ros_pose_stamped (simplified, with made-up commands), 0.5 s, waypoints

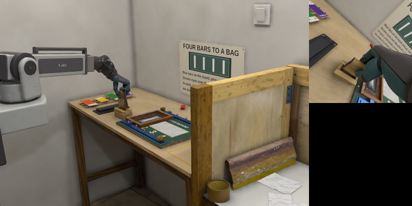R 630 220 125, -1 0 -100, 100 0 -1, 10, tips 15 34 122, 22 59 122, 5 58 122, -8 29 72, -17 30 63. Base. Camera -258 -1422 645, 53 79 -29, 82 -57 -4
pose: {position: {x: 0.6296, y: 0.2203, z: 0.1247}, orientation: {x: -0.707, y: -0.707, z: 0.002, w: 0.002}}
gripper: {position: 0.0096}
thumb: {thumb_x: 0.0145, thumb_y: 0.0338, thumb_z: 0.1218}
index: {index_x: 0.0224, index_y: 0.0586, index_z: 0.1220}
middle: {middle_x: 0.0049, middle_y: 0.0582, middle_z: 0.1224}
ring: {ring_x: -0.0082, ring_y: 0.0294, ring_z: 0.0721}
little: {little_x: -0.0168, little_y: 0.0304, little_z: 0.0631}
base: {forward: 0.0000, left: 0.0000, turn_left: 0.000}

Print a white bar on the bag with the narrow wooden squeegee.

pose: {position: {x: 0.6802, y: 0.1668, z: 0.1508}, orientation: {x: -0.706, y: -0.707, z: 0.029, w: 0.029}}
gripper: {position: 0.0000}
thumb: {thumb_x: 0.0184, thumb_y: 0.0611, thumb_z: 0.1086}
index: {index_x: 0.0208, index_y: 0.0461, index_z: 0.1184}
middle: {middle_x: 0.0053, middle_y: 0.0453, middle_z: 0.1161}
ring: {ring_x: -0.0081, ring_y: 0.0285, ring_z: 0.0649}
little: {little_x: -0.0164, little_y: 0.0312, little_z: 0.0575}
base: {forward: -0.0001, left: -0.0001, turn_left: 0.000}
